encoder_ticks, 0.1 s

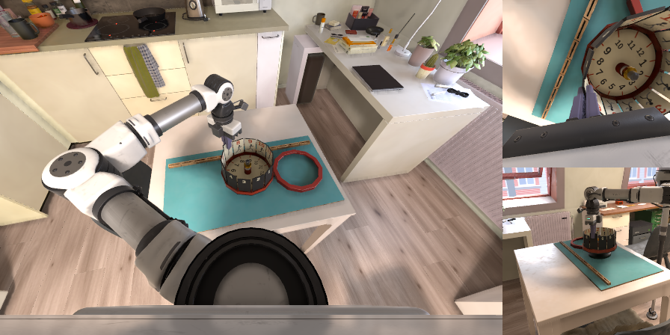R joints -64 92 89 106 88 90 -6, 719 89 908, 0 0 -100, -59 -81 0, 3. Torso joints 639. Base. Head 0 54. Camera 243 0 1421, 59 0 -81, 0 -100 0
1321,3089,3064,3259,3051,3073,1975,3,639,0,0,2048,2048,2664

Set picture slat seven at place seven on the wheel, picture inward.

1322,3085,3071,3260,3057,3068,1974,0,639,0,0,2048,2048,2664
